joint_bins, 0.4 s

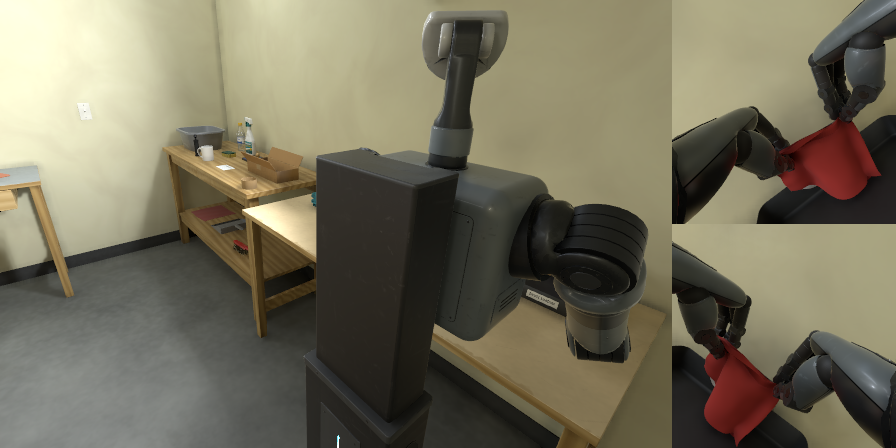R joints 33 9 -18 64 -4 -17 28, 791 -109 925, 59 20 -78, 78 13 62, 0, tips 16 33 123, 23 47 124, 6 45 124, -13 47 121. L joints 45 11 -43 44 -48 -15 97, 796 -2 913, 59 -21 -78, -77 15 -62, 0, tips 17 -38 125, 24 -53 126, 6 -53 126, -13 -48 121. Torso joints 691. Base. Camera -461 -309 1448, 61 69 -40, 76 -65 2

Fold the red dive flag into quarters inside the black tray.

114 134 121 151 133 114 128 0 128 128 128 128 128 128 128 128 128 128 128 128 119 142 110 160 172 111 99 0 128 128 128 128 128 128 128 128 128 128 128 128 128 128 128 128
